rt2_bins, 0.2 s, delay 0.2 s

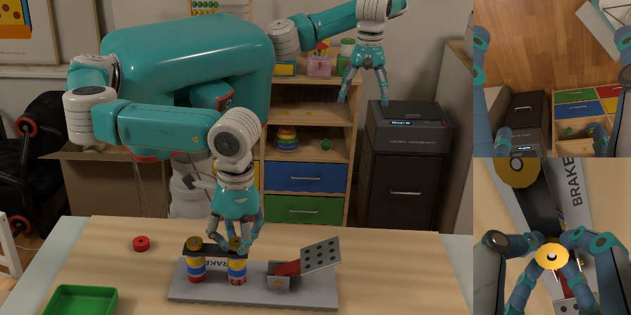R 608 -206 109, 0 0 -100, 16 99 0, 24, tips 0 -19 122, 18 0 123, 0 18 123, -19 0 122. L 353 322 182, 0 0 -100, 0 -100 0, 126, tips 0 73 123, 73 0 123, 0 -73 123, -73 0 123. Camera 1215 -562 684, -75 44 -50, 52 86 -2

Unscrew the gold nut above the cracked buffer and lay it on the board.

0 127 128 128 128 128 213 237 128 130 127 125 128 126 128 125 126 130 128 126 128 128 128 128 128 128 0 128 128 128 128 128 128 128 128 128 128 128 128
